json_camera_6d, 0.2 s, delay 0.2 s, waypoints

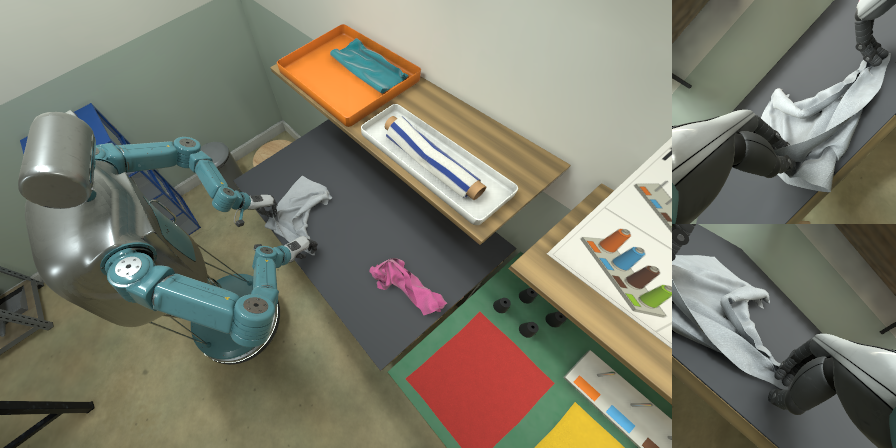R -109 106 1183, 26 39 89, 72 -68 9, 16, tips 15 31 124, 21 62 125, 4 63 125. L -256 -39 1265, 17 47 87, -84 54 -12, 0, tips 14 -43 124, 22 -54 126, 4 -48 126. Base. Camera 1073, -13 -49 -86
{"right": {"position": [-0.109, 0.106, 1.183], "rotation": [-0.639, -0.619, 0.457, 0.724, -0.685, 0.086], "gripper": 0.016, "thumb": [0.015, 0.031, 0.124], "index": [0.021, 0.062, 0.125], "middle": [0.004, 0.063, 0.125]}, "left": {"position": [-0.256, -0.039, 1.265], "rotation": [0.521, 0.704, -0.483, -0.836, 0.535, -0.122], "gripper": 0.000, "thumb": [0.014, -0.043, 0.124], "index": [0.022, -0.054, 0.126], "middle": [0.004, -0.048, 0.126]}, "base": [0.000, 0.000, 0.000]}

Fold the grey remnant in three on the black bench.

{"right": {"position": [-0.105, 0.105, 1.186], "rotation": [-0.639, -0.619, 0.458, 0.735, -0.666, 0.126], "gripper": 0.033, "thumb": [0.017, 0.019, 0.124], "index": [0.021, 0.067, 0.125], "middle": [0.004, 0.068, 0.125]}, "left": {"position": [-0.256, -0.039, 1.265], "rotation": [0.521, 0.703, -0.483, -0.836, 0.535, -0.123], "gripper": 0.001, "thumb": [0.020, -0.079, 0.105], "index": [0.019, -0.027, 0.113], "middle": [0.005, -0.035, 0.118]}, "base": [-0.001, 0.000, 0.000]}
